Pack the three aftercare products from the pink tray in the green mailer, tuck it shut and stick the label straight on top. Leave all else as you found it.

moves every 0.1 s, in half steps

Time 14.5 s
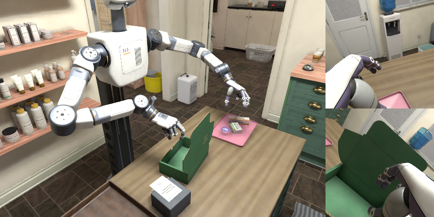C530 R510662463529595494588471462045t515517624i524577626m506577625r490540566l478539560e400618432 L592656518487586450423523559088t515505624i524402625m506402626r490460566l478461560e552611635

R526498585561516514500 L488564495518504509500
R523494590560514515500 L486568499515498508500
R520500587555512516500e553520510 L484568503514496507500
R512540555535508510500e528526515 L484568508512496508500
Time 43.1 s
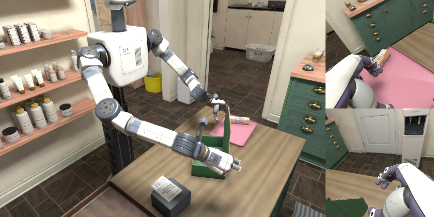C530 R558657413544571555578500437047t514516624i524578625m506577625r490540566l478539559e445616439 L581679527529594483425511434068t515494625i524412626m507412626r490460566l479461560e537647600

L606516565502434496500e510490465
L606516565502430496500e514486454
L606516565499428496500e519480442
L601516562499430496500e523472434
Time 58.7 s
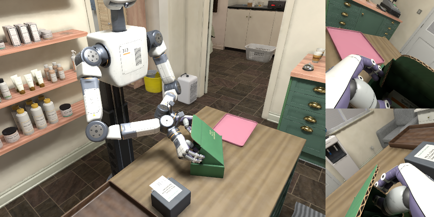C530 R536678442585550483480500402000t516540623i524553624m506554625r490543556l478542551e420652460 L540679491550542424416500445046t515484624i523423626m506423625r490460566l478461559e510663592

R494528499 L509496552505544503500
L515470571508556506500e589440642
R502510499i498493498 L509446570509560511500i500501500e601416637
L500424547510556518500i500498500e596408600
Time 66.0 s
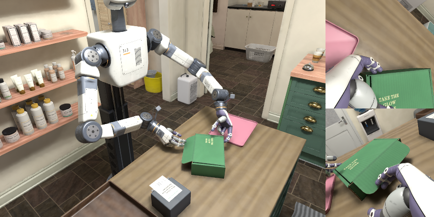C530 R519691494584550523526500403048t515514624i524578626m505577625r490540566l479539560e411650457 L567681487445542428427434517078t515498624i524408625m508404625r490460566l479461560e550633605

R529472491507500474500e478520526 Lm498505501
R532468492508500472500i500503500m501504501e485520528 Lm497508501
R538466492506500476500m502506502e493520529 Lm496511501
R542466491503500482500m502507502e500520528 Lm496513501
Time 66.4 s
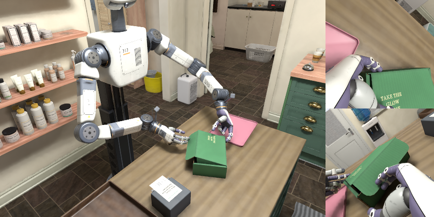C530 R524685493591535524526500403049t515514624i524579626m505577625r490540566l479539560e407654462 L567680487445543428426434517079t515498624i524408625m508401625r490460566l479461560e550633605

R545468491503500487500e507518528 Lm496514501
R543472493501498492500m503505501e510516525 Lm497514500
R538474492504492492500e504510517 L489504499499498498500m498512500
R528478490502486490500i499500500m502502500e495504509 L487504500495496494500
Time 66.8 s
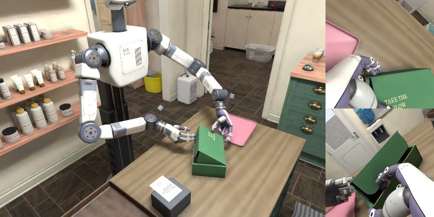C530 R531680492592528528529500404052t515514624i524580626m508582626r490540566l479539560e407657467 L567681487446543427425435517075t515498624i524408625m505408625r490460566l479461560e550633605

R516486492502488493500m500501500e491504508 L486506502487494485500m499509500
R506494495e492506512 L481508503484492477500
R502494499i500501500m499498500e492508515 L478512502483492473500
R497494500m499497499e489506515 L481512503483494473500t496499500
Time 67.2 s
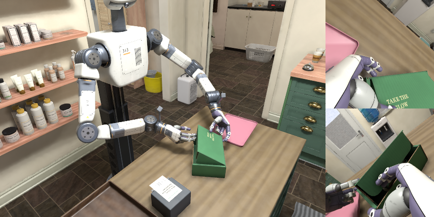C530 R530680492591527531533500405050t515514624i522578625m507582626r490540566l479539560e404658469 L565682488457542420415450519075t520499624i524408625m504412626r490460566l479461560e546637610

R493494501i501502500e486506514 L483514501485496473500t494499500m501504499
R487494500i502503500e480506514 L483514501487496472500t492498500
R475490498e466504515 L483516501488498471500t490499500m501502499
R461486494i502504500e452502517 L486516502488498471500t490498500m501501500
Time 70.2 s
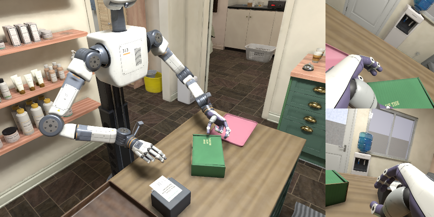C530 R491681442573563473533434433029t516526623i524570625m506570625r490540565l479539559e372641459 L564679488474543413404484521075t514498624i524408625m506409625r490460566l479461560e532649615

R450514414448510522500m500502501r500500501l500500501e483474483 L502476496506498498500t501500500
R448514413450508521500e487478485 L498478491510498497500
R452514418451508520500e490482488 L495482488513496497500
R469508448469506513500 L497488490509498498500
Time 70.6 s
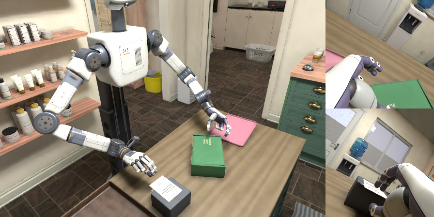C530 R480684425561559448540420456033t515523624i524571625m506571625r490540566l478539560e369636456 L564675486477549416403484518075t515498624i524408625m506409625r490460566l479461560e534648613

R488504479 L499496496504500499500
L501500502
R501500502
hold
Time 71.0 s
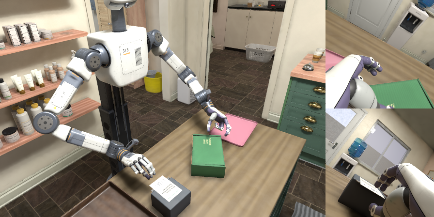C530 R480684423561559446541419458033t515523624i524571625m506571625r490540566l478539560e369635455 L564675486476550417403484518075t515498624i524408625m506409625r490460566l479461560e534648612

hold
hold
L499500498
R498500501
hold
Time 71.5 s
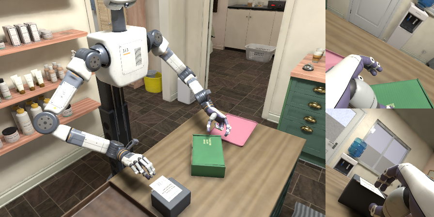C530 R480684423561559446541419458033t515523624i524571625m506571625r490540566l478539560e369635456 L563675486476550417403484518075t515498624i524408625m506409625r490460566l479461560e534648612

hold
hold
R515504487498500501500t500504501i500496501m500495500 Lt500488500i499512500m500512500
R531506474
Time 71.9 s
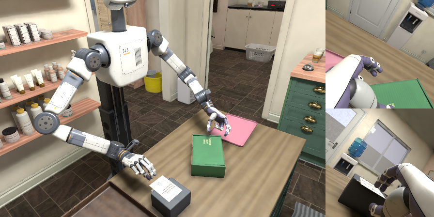C530 R481685422560559446541419458030t515524624i524569626m506569626r490540566l478539560e369636455 L563675486476550417403484518065t515493625i524414626m506414625r490460566l479461560e534648612

R535504471t500504500i500495500m500495500 Lt500489500i500511500m500512500
R528502474t500506500i500493500m500495500 L502500499t500490500i500512500m500512500
R522502476i500493500m500495500 Lt500490500i500512500m500512500
R520502481t500504500i500494500m500494500 Lt500491500i500512500m500512500
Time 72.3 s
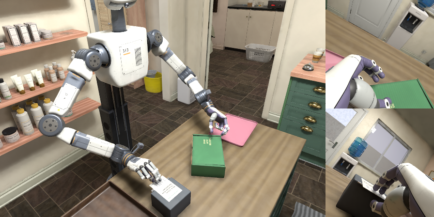C530 R487685417560559446541419458017t515530625i524562626m506563626r490540566l478539560e374639455 L564675486476550417403484518037t515480625i524429626m506429625r490460566l479461560e534648612

R513500487t500505500i500493500m500494500 Lt500490500i500513500m500512500
R506500495t500505500i500493500m500494500 Lt500490500i500506500m500505500
Rt499505500i500493500m500494500 Lt500490500i500506500m500505500
Rt499505500i500499499m500500499 Lt500497499i500503499
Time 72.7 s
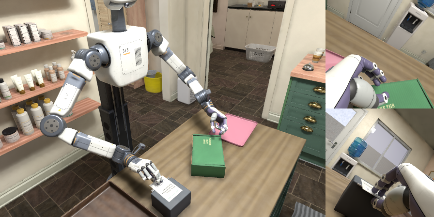C530 R488685415560558446541419458006t515535625i524556627m506558626r490540566l478539560e376639455 L563675486476550417403484518017t515469625i524438626m506438625r490460566l479461560e534648612

Rt500505500 Lt500495498i499506499m500506499r500499498l500500498
Rt500506500m500501499 Lt500498500i500502500m500501500r500499500l500501500
Rt500506499 Lt500494499i500502499m500501499r500500499l500500499
Rt501504498i499496499m500498499 Lt500500501i501498501m500498501r500500501l500500501
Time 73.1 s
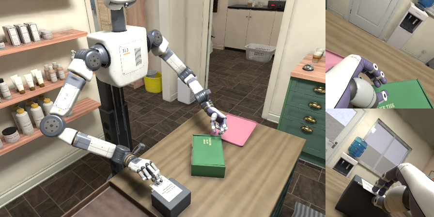C530 R488685416560558446541419458005t515539625i524558626m506560626r490540566l478539560e375639455 L563675486476550417403484518009t515465624i523442625m506441625r490459565l479461559e534648612

Rt501508497i498493498m500495498r500501498l501500498 Li500498500
Rt501510496i498491497m500493497r500500497 Lt500502501r500500501
Rl501500497
R500500500r500500497
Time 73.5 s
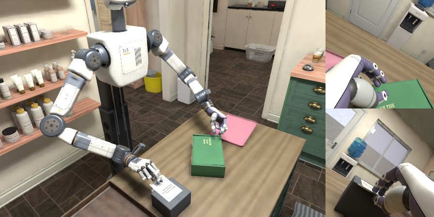C530 R488685416561558446541419459000t515542623i524557626m507558625r490540563l479539557e376639455 L563675486476550417403484518013t515467625i523440625m506439626r490460566l479461559e534648612

R500484500t501507498r500500497l501500497
R502462499t501506498r500500497
R505434496r500500497l500500498
R508416494t501506498m499497499r500500497l500500498e488462473
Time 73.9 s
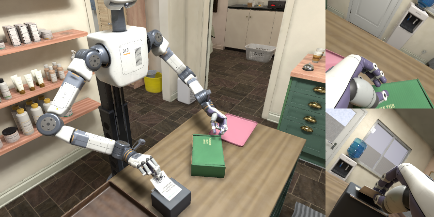C530 R489675415560559446541419458000t515543623i523554625m507556624r490540560l479539554e374636453 L564675486476550417403484518013t515467625i523440625m506439626r490460566l479461560e534648612

R514406491l500500498e493458470
R520408493500498500500r500501498l500501498
R540418514501490502500
R559434537504482502500r499501499l500501499
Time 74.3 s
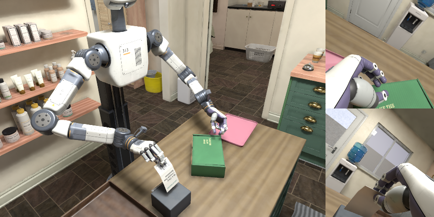C530 R495658416562559449544420459000t515543623i523554625m506556624r491541558l479540552e373629448 L564675486476550417403484518013t515467625i523440625m506439626r490460566l479461560e534648612

R577462561504476502500
R587488576505472503500m500496498r499501499l500501499e553526492
R592502582505470503500e563530494
R592504582505468503500e566526495
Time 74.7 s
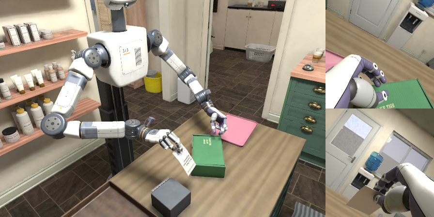C530 R513655432569563464553422466000t515543623i523554625m506555624r490541557l478541551e383633446 L563675486476550417403484518013t515467625i523440625m506439626r490460566l479461560e534648612

R590506583507468502500t501506498r500502499e568526498
R589506582507468502500e574522498
R589506582505470503500e578516497
R591504581505470503500e584512498
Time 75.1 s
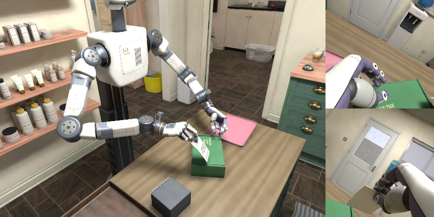C530 R531657449574565482561425475000t515543623i523554625m506555624r490543556l478541551e398638445 L563674486476550417403484518013t515467625i523440625m506439626r490460566l479461560e534648612

R592504582505468503500e587506498
R585504577505470503500e585502499
R555502550504482502500e555498501
Re521498501
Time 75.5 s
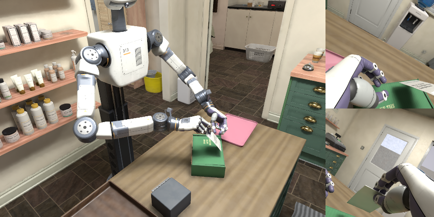C530 R546658463574567496565426483000t515543623i523554625m506555624r490543556l478541551e414639445 L564675486476550417403484518013t515467625i523440625m506439626r490460566l479461560e534648612

R500500500500498500500
hold
R499500498
R503514500 L498502494503498495500
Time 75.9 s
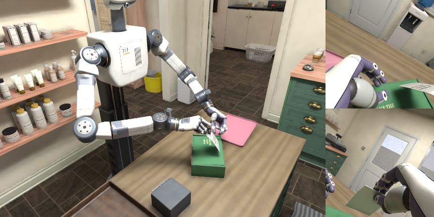C530 R546658462574567497566426484000t515543623i523554625m506555624r490543556l478541551e414638445 L563675486477550417403484518013t515467625i523440625m506439626r490460566l479461560e534648612

R506536501497500500500 L493502485509498482500
R504550499496500501500 L487500475513500471500
R502548496 L484500472516500469500
R494538499t500505498 L484500472516498469500e489516462
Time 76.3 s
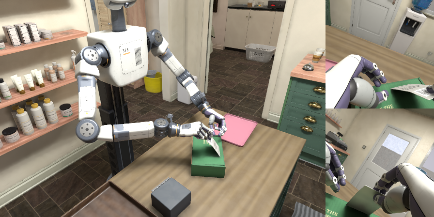C530 R546667462574567495566426485000t515543623i523554625m506555624r490543556l478541551e414644450 L561675481488561422401501516013t515467625i523440625m506439626r490460566l479461560e531651606

R481532503 L485502473516498469500
R474530503 L487500472514498467500
R474534503 L484502472516500469500
R477536504e477524532 L486502467512500474500
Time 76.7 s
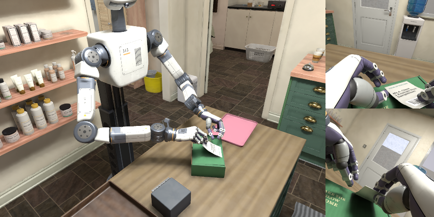C530 R542673463574567495566426485000t514543623i523554625m506555624r490543556l478541551e410649455 L559676476502570429404521517013t515467625i523440625m506439626r490460566l479461560e529654598

R481536503e480526535 L490504459
R487536500e485528538 L493508451
R493536501e491530542 L495514444
R496526501e495522535 L493522448
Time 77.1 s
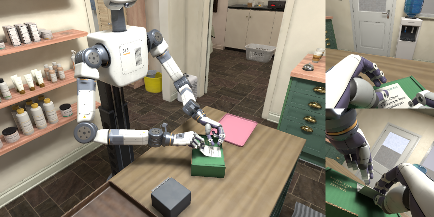C530 R539680463574567495566426485000t514543623i523554625m506555624r490543556l478541551e406655463 L558678466505571430404524517013t515467625i523440625m506439626r490460566l479461560e526655588

Re497510518 L495528463
L496532480
L498528491
R500500500 L500522497
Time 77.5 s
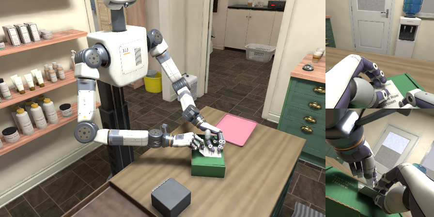C530 R539681463574567495566426485000t514543623i523554625m506555624r490543556l478541551e406656465 L557682461505570429405524517011t517465624i523440625m506439625r490460566l479461560e524656583

Lt498501500
R502502499500500500500
Lt497502500m500501500
hold
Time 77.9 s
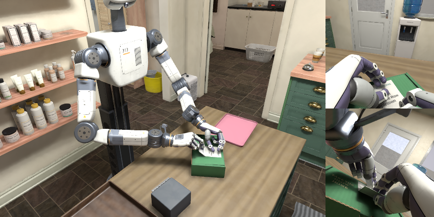C530 R539681463574567495566426485000t514543623i523554625m506555624r490543556l478541551e406656466 L557682461505570429405525517011t517465624i523440625m507439625r490460566l479461560e523656583

Lt496503500
hold
R503502497
Lt498497499i500502499m499502499r500500499l500500499
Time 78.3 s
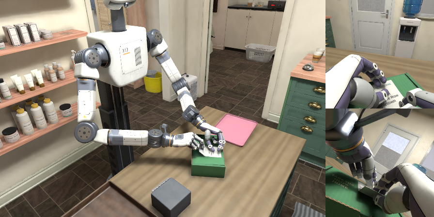C530 R539681463574567495566426485000t514543623i523554625m506555624r490543556l478541551e406656466 L557683461505570429405525517011t517466624i523440625m507439625r490460566l479461559e523656583

Lt499492498i500504499m499504499r500500497l501500497
Lt499490498i499504499
Lt500493498m499505499r500500497
Lt500496499i500502500r500500497l501500498
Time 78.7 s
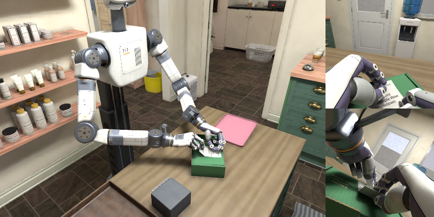C530 R539681463574567495566426485000t514543623i523554625m506555624r490543556l478541551e406656466 L557683461506570429405525517000t516457621i523444624m506440624r490460563l479461557e523656582

Rt500504499i500497500m500497499 Lt499510503i501496502m500500502r500500502l500500502
Rt500501500i500499500m500499500 Li501496501r500500502l500500502
R502500499t500499500i500501500m500501500 Lm500499502
R502498499t500497500i500504500m500504500 Lr500500502l500500502
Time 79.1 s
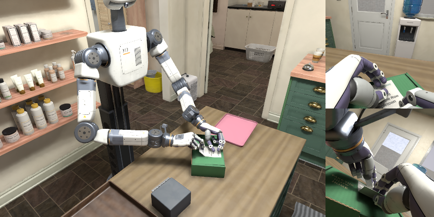C530 R539681463574567495566426485000t514541623i523554625m506556624r490543556l478541551e406656465 L557683461506570429405525517010t516464624i524440625m507440625r490460564l479461558e523656583

Rt500495500i500506500m500506500
R503498497t501480500i500516500m500516500r500498503l500500503 Lt499504500
Rt501477500i500515500m500513501r500497504l500499503
R500498497t502477499m500510501r500498506l501498506
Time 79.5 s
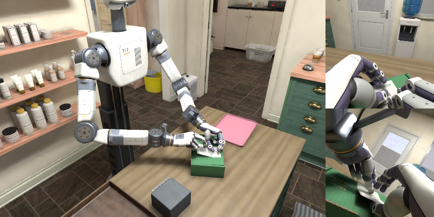C530 R539680463574567495566426485031t514524624i524569625m506570625r490541559l478541554e406655465 L557683461505570429405525517011t516466624i524440625m507441625r490460566l479461560e523656583

R499500498t502484499r500499503l500499504 Lt498503501
R497500500t502487499r500500502l500500503 Lt498503501m499497502
Rt501490500r500500502l500500502
R502502499t500493501 Lt497503501
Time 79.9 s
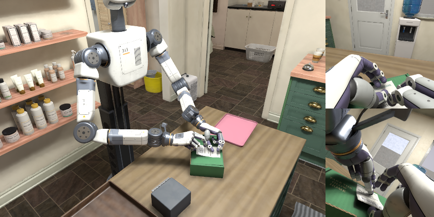C530 R539679463574567495565426485041t516516622i524572625m506572625r490540563l478540558e406655464 L557682461505570429405525517011t516466624i524440625m506441625r490460566l479461560e523656582

Rt499496502i500501500r500500502 Lm499496502
Rt499497502r500500502l501500501
Rt499499502r500500502
R494506499t499499502r500500502 Lm500496502
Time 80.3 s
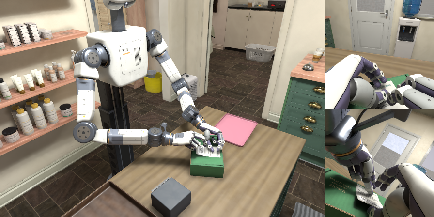C530 R539679463574567495566426485040t516517624i524573625m506572625r490540565l479540559e406654463 L556682461505570429405525517011t515466624i524440625m506441625r490460566l479461560e523656582

R484506500t498500501e482500500 Lt497504501m500496502
R469504503e466498500
R454500504t498499500l500499501e453494500 Lm500495502
R449492501e448490497
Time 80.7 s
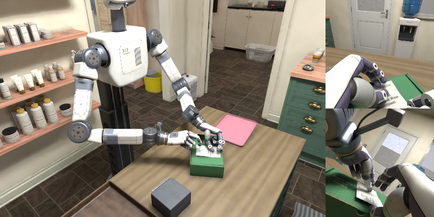C530 R531679464574567495566426485038t515519625i524573625m506572625r490540566l479539560e400654463 L557682461505570429405524517011t516466624i524440625m506440625r490460566l479461560e523656582

R449486498t499499500e447484490 Lt497505501m500495503
R452474493t500501500e451472476 Lt496505501
R460466489t501503499e459464466
R477474491 Lt496505501
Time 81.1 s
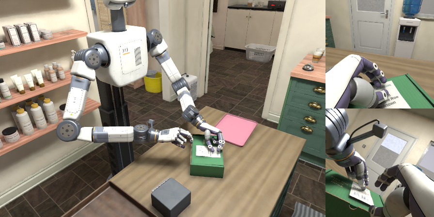C530 R521673463574567495566426485037t514520624i524573625m506572625r490540566l479539560e390649458 L557682461505570429405525517011t516466625i524440625m506440625r490460566l479461560e523656582

Rt501502500 Lm500494502
hold
Lt496506500
hold
Lt495506501
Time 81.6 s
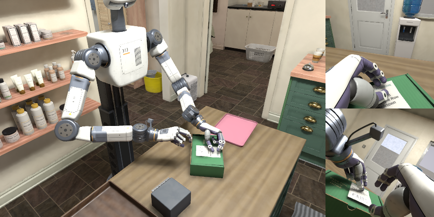C530 R521672463574567495566426485036t515521625i524573625m506572625r490540566l479539560e389647457 L557682461505570429405524517012t516466624i524440625m506438625r490460566l479461560e523656582

R500500497t500494500i500506500m500507500 L503514503t495506501
R491484492t500488500i500512500m500513500 L503502503m500497502
R480468485m500511500 L497488503
R475456482 L462488508503500495500m500499501e489506509
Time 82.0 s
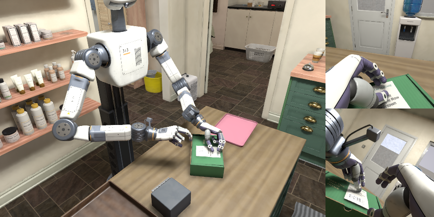C530 R519669461574567495566426485055t515512625i524582625m506582625r490540566l479539560e387644454 L557682461505571429404524517017t513469625i524440625m506436627r490460566l479461560e523656583

R473454483m500502500 L428496511501502489500t498502500m500503498e472518513
R472454485 L437514508t502497499m500504498e468518511
R474458485 L470524504499500496500t503495499e478512505
R485474489 L496524501t503496500
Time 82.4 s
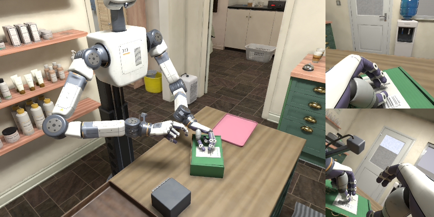C530 R514660458574567495566426485060t515509625i524584625m506584625r490540566l479539560e382636448 L546682463509570429406529518012t514467624i524440625m506439625r490460566l479461560e518659585

L500516500
L502498499t499502501
R502502496 L494486499
L474484501t498504501
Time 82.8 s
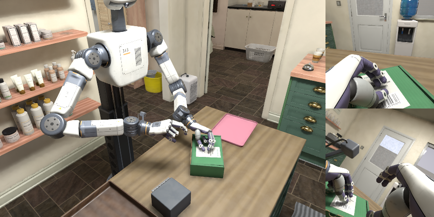C530 R513659457574567495566426485060t515509625i524584625m506584625r490540566l479539560e381634448 L546682463509571430406529518011t516465624i524440625m506439625r490460566l479461560e518659585

L455492506t499502500
L461512506t499501500
L481524503
L497522500
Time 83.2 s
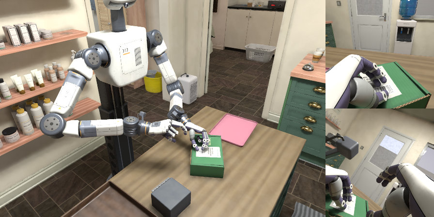C530 R513659458574567495566426485060t515509625i524584625m506584625r490540566l479539560e381634447 L539683464509570430406529518012t516466624i524440625m506439625r490460566l479461560e514661585

L500510500t499501500e506498501
L503486500
L505462506
L512442529
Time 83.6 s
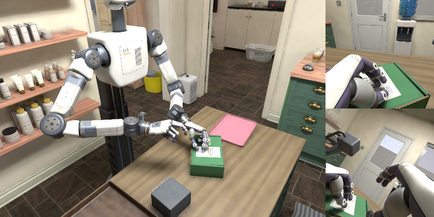C530 R513659457574567495566426485060t515509625i524584625m506584625r490540566l479539560e381634448 L539680464509571430406529518012t515466624i524440625m506439625r490460566l479461560e516661586

L517444558
L524452582e535486573
L529458591e538480586
L529462591e533476590
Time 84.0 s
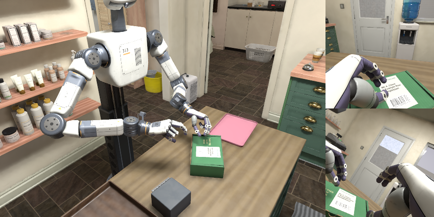C530 R513659457574567495566426485060t515509625i524584625m506584625r490540566l479539560e381634448 L543670479509571430406529518012t515467624i524440625m506439625r490460566l479461560e522658599

L529462591e529472591
R500500500 L527462592e527466592
L526464588e526462588
L516478557
